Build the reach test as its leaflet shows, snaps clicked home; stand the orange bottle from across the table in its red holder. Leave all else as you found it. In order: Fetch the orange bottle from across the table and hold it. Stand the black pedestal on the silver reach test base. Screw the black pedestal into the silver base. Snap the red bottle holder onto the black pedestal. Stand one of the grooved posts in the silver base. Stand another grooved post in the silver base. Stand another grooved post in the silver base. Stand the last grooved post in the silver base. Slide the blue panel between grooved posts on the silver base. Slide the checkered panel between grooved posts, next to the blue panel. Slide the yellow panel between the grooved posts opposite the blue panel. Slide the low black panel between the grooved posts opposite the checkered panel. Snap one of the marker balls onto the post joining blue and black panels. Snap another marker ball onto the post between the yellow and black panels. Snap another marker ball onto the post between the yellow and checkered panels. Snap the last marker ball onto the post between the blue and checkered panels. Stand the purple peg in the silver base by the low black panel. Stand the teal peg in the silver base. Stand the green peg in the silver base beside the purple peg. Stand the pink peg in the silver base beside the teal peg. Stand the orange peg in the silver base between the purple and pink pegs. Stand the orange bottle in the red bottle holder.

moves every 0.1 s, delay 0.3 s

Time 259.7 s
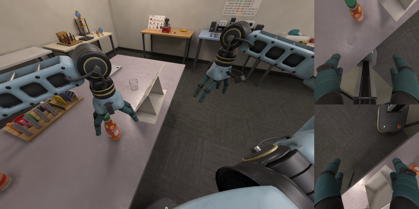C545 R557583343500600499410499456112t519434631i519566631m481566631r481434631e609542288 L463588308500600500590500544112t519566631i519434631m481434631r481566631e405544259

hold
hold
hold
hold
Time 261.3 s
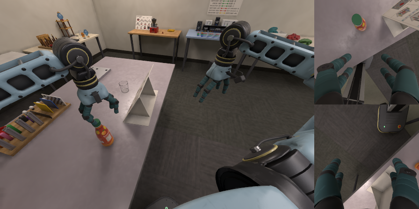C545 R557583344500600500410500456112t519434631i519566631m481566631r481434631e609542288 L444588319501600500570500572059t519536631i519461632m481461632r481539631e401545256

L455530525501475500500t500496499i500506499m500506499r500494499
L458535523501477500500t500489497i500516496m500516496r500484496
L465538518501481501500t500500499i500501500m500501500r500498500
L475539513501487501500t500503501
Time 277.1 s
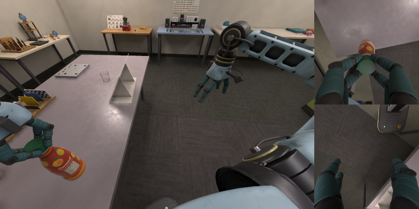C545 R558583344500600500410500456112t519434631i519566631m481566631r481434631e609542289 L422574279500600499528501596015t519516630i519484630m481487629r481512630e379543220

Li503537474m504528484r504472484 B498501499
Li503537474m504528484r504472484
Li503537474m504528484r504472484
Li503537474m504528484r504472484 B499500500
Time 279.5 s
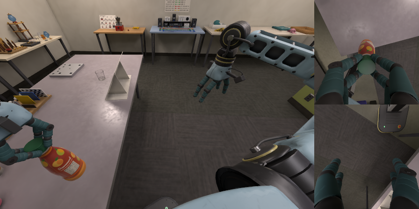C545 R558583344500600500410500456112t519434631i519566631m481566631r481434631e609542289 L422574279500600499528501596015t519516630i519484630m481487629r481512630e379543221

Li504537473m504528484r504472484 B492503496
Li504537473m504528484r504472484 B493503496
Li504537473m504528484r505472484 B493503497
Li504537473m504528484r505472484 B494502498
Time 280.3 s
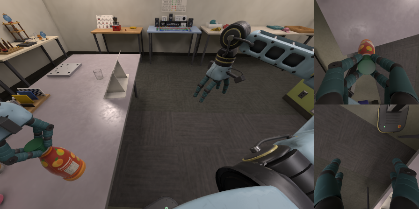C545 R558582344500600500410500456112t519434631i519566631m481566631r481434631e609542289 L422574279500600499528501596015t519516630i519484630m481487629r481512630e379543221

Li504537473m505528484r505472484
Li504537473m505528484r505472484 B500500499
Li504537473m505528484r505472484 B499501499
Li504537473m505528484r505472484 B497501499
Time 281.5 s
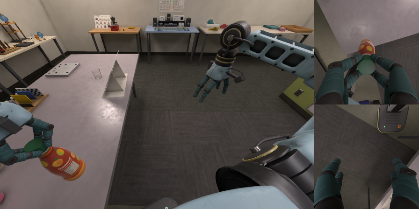C545 R558583344500600499410500456112t519434631i519566631m481566631r481434631e609542288 L422574279500600499528501596015t519516630i519484630m481487629r481512630e379543220

Li504537473m505528484r505472484 B491504496
Li504537473m505528484r505472484 B490504495
Li504537473m505528484r505472484 B490504495
Li504537473m505528484r505472484 B490504495
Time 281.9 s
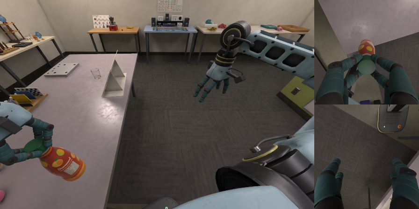C545 R557583344500600500410500456112t519434631i519566631m481566631r481434631e609542289 L422574279500600499528501596016t518516630i519484630m481487629r481512630e379543220

Li504537473m505528484r505472484 B490504495
Li504537473m505528484r505472484 B489504495
Li504537473m505528484r505472484 B490504496
Li504537473m505528484r505472484 B490504496
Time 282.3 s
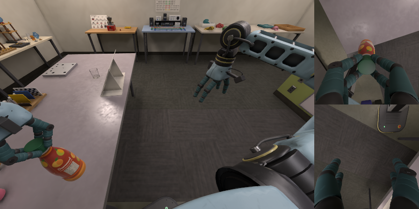C545 R558583344500600500410500456112t519434631i519566631m481566631r481434631e609542289 L422574279500600499528501596016t518516630i519484630m481487629r481512630e379543221

Li504537473m505528484r505472484 B491504496
Li504537473m505528484r505472484 B491504496
Li504537473m505528484r505472484 B491503496
Li504537473m505528484r505472484 B492503496
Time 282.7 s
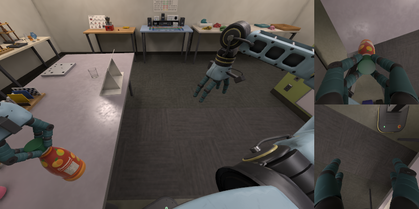C545 R558583344500600500410500456112t519434631i519566631m481566631r481434631e609542289 L422574279500600499528501596016t518516630i519484630m481487629r481512630e379543220

Li504537473m505528484r505472484 B493503496
Li504537473m505528484r505472484 B494503497
Li504537473m505528484r505472484 B494502498
Li504537473m505528484r505472484 B495502498
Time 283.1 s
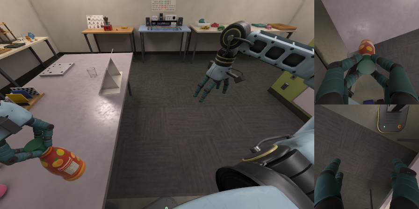C545 R557583344500600500410500456112t519434631i519566631m481566631r481434631e609542289 L422574279500600499528501596016t518516630i519484630m481487629r481512630e379543221

Li504537473m505528484r505472484 B496501498
Li504537473m505528484r505472484
Li504537473m505528484r505472484 B499500499
Lt499475487i504537473m505528484r505472484
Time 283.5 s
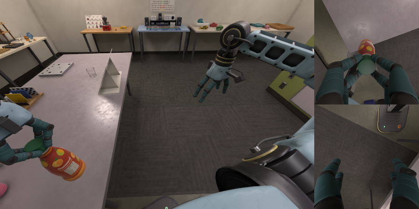C545 R558583344500600500410500456112t519434631i519566631m481566631r481434631e609542289 L422574279500600499528501596016t518516630i519484630m481487629r481512630e379543220

Li504537473m505528484r505472484 B499501500
Li504537473m505528484r505472484 B498501500
Li504537473m505528484r505472484 B497501499
Li504537473m505528484r505472484 B496502498
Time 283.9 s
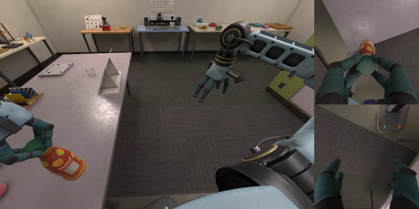C545 R557583344500600500410500456112t519434631i519566631m481566631r481434631e609542288 L422574279500600499528501596016t519516630i519484630m481487629r481512630e379543220

Li504537473m505528484r505472484 B494502497
Li504537473m505528484r505472484 B493503497
Li504537473m505528484r505472484 B493503497
Li504537473m505528484r505472484 B492503496
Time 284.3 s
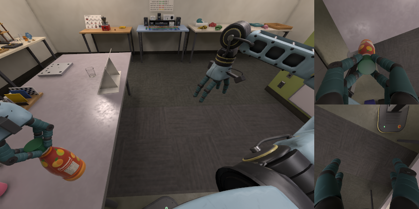C545 R558583344500600500410500456112t519434631i519566631m481566631r481434631e609542289 L422574279500600499528501596016t519516630i519484630m481487629r481512630e379543220

Lt498475487i504537473m505528484r505472484 B491503496
Li504537473m505528484r505472484 B490504496
Li504537473m505528484r505472484 B490504495
Li504537473m505528484r505472484 B490504495
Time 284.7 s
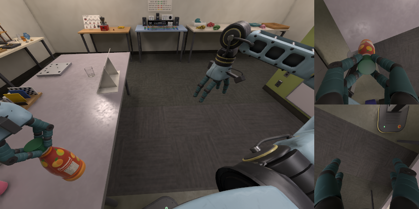C545 R558583344500600500410500456112t519434631i519566631m481566631r481434631e609542288 L422574279500600499528501596016t519516630i519484630m481487629r481512630e379543220

Li504537473m505528484r505472484 B490504495
Li504537473m505528484r505472484 B490504496
Li504537473m505528484r505472484 B490504496
Li504537473m505528484r505472484 B491504496
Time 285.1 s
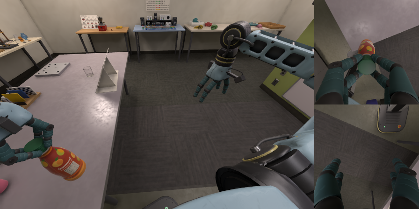C545 R558583344500600500410500456112t519434631i519566631m481566631r481434631e609542289 L422574279500600499528501596016t519516630i519484630m481487629r481512630e379543220

Li504537473m505528484r505472484 B491504495
Li504537473m505528484r505472484 B492503496
Li504537473m505528484r505472484 B492503497
Li504537473m505528484r505472484 B494502497
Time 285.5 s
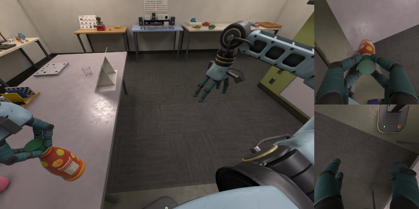C545 R558583344500600500410500456112t519434631i519566631m481566631r481434631e609542289 L422574279500600499528501596016t519516630i519484630m481487629r481512630e379543221

Li504537473m505528484r505472484 B495502497
Li504537473m505528484r505472484 B496502498
Li504537473m505528484r505472484 B496502499
Li504537473m505528484r505472484
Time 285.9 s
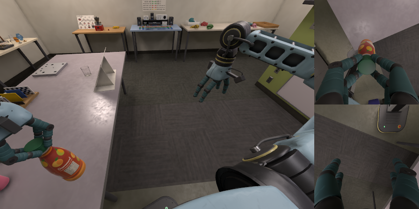C545 R558582344500600500410500456112t519434631i519566631m481566631r481434631e609542289 L422574279500600499528501596016t519516630i519484630m481487629r481512630e379543221

Li504537473m505528484r505472484
Li504537473m505528484r505472484
Li504537473m505528484r505472484 B499500499
Li504537473m505528484r505472484 B497501498
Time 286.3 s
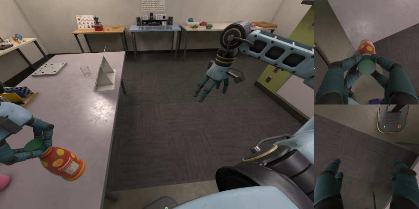C545 R558582344500600500410500456112t519434631i519566631m481566631r481434631e609542289 L422574279500600499528501596016t519516630i519484630m481487629r481512630e379543221

Li504537473m505528484r505472484 B496502498
Li504537473m505528484r505472484 B495502498
Li504537473m505528484r505472484 B494502497
Li504537473m505528484r505472484 B493502497
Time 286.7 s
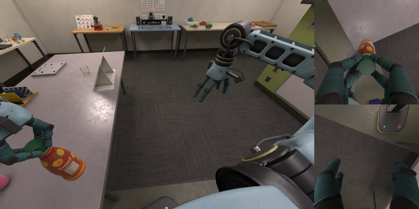C545 R558583344500600499410500456112t519434631i519566631m481566631r481434631e609542288 L422574279500600499528501596016t519516630i519484630m481487629r481512630e379543220

Li504537473m505528484r505472484 B493503497
Li504537473m505528484r505472484 B492503497
Li504537473m505528484r505472484 B491504496
Li504537473m505528484r505472484 B491504495
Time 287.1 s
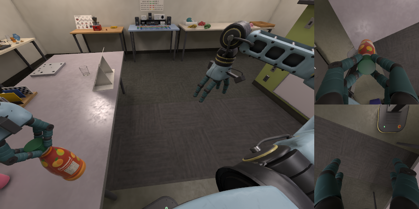C545 R558583344500600500410500456112t519434631i519566631m481566631r481434631e609542289 L422574279500600499528501596016t519516630i519484630m481487629r481512630e379543221

Li504537473m505528484r505472484 B491504495
Li504537473m505528484r505472484 B490504496
Li504537473m505528484r505472484 B490504496
Li504537473m505528484r505472484 B490504495
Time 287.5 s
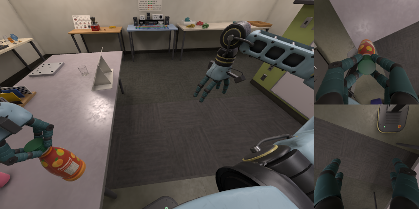C545 R558582344500600500410500456112t519434631i519566631m481566631r481434631e609542289 L422574279500600499528501596016t519516630i519484630m481487629r481512630e379543220

Li504537473m505528484r505472484 B490504495
Li504537473m505528484r505472484 B489504495
Li504537473m505528484r505472484 B490504495
Li504537473m505527484r505472484 B490504496
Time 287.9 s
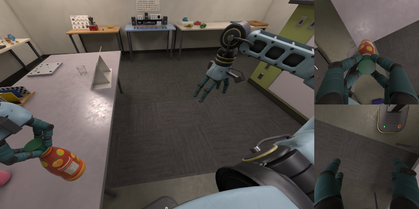C545 R558583344500600500410500456112t519434631i519566631m481566631r481434631e609542289 L422574279500600499528501596016t519516630i519484630m481487629r481512630e379543220

Li504537473m505527484r505472484 B491503496
Li504537473m505528484r505472484 B491503496
Li504537473m505528484r505472484 B492503496
Li504537473m505527484r505472484 B493503497
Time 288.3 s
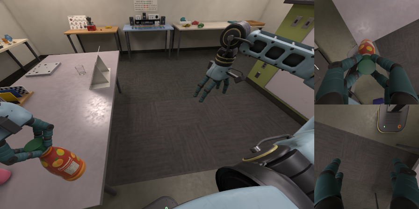C545 R558583344500600500410500456112t519434631i519566631m481566631r481434631e609542289 L422574279500600499528501596016t519516630i519484630m481487629r481512630e379543220

Li504537473m505527484r505472484 B493503497
Li504537473m505527484r505472484 B494503497
Li504537473m505527484r505472484 B495502498
Li504537473m505528484r505472484 B496501498
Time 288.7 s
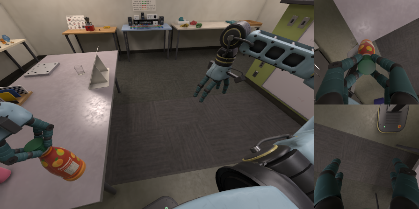C545 R557583344500600500410500456112t519434631i519566631m481566631r481434631e609542289 L422574279500600499528501596016t519516630i519484630m481487629r481512630e379543221

Li504537473m505527484r505472484
Li504537473m505527484r505472484 B498501499
Li504537473m505527484r505472484
Li504537473m505527484r505472484
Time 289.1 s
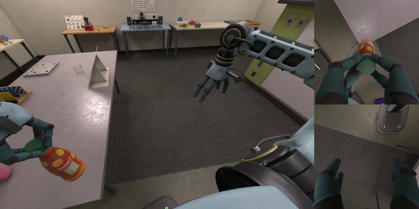C545 R558583344500600500410500456112t519434631i519566631m481566631r481434631e609542289 L422574279500600499528501596016t519516630i519484630m481487629r481512630e379543220

Li504537473m505527484r505472484 B499500499
Li504537473m505527484r505472484 B498501499
Li504537474m505527485r505472485 B497501499
Li504537473m505527484r505472484 B496502498
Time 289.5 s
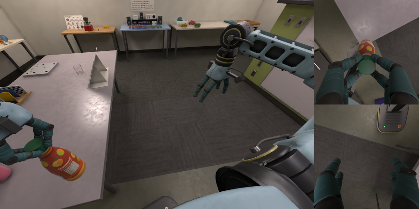C545 R558582344500600500410500456112t519434631i519566631m481566631r481434631e609542289 L422574279500600499528501596016t519516630i519484630m481487629r481512630e379543220

Li504537473m505527484r505472484 B494502497
Li504537473m505527485r505472484 B493503497
Li504537473m505527485r505472484 B493503497
Li504537473m505527485r505472484 B493503497
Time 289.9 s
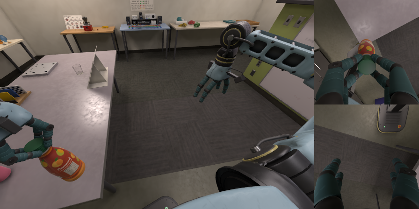C545 R558583344500600500410500456112t519434631i519566631m481566631r481434631e609542289 L422574279500600499528501596016t519516630i519484630m481487629r481512630e379543220

Li504537473m505527484r505472484 B492503496
Li504537473m505527484r505472484 B491503496
Li504537473m505527484r505472484 B490504496
Li504537473m505527485r505472484 B490504496
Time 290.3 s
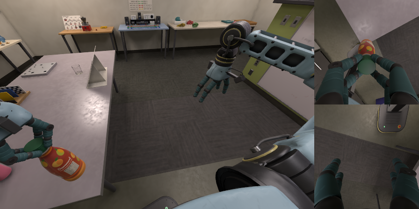C545 R558583344500600500410500456112t519434631i519566631m481566631r481434631e609542289 L422574279500600499528501596016t519516630i519484630m481487629r481512630e379543220

Li504537473m505527485r505472484 B490504495
Li504537473m505527485r505472484 B490504495
Li504537474m505527485r505472484 B490504495
Li504537474m505527485r505472484 B490504495
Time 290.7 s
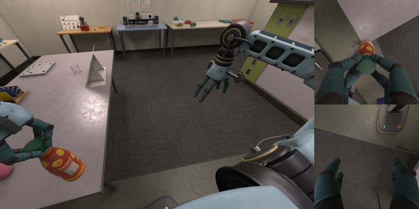C545 R558582344500600500410500456112t519434631i519566631m481566631r481434631e609542289 L422574279500600499528501596016t519516630i519484630m481487629r481512630e379543220

Li504537474m505527485r505472484 B490504495
Li504537474m505527485r505472484 B490504496
Li504537473m505527484r505472484 B490504496
Li504537474m505527485r505472484 B491504496
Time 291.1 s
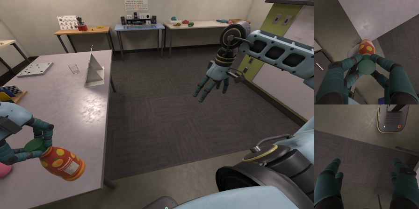C545 R558583344500600500410500456112t519434631i519566631m481566631r481434631e609542288 L422574279500600499528501596016t519516630i519484630m481487629r481512630e379543220

Li504537474m505527485r505472484 B492503496
Li504537474m505527485r505472484 B492503496
Li504537474m505527485r505472484 B493503497
Li504537474m505527485r505472484 B494503497
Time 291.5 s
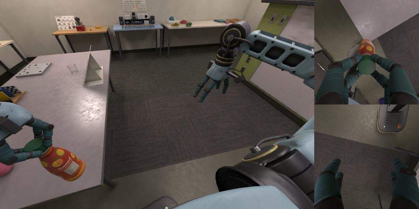C545 R557583344500600500410500456112t519434631i519566631m481566631r481434631e609542289 L422574279500600499528501596016t519516630i519484630m481487629r481512630e379543221

Li504537474m505527485r505472484 B495502498
Li504537474m505527485r505472484 B495501498
Li504537474m505527485r505472484 B496501498
Li504537474m505527485r505472484
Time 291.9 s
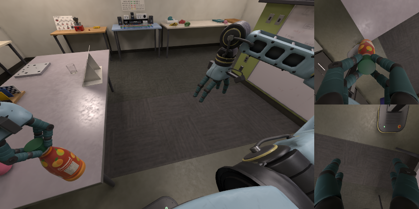C545 R558583344500600500410500456112t519434631i519566631m481566631r481434631e609542289 L422574279500600499528501596016t519516630i519484630m481487629r481512630e379543221

Li504537474m505527485r505472484 B499501499
Li504537474m505527485r505472484
Li504537474m505527485r505472484 B499500500
Li504537474m505527485r505472484 B498501500
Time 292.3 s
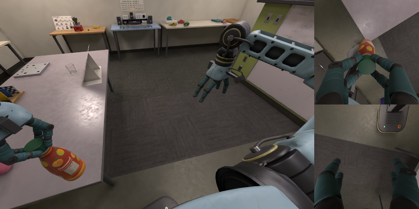C545 R557583344500600500410500456112t519434631i519566631m481566631r481434631e609542289 L422574279500600499528501596016t519516630i519484630m481487629r481512630e379543221

Li504537474m505527485r505472484 B497501499
Li504537474m505527485r505472484 B496502498
Li504537474m505527485r505472484 B495502498
Li504537474m505527485r505472484 B494502497
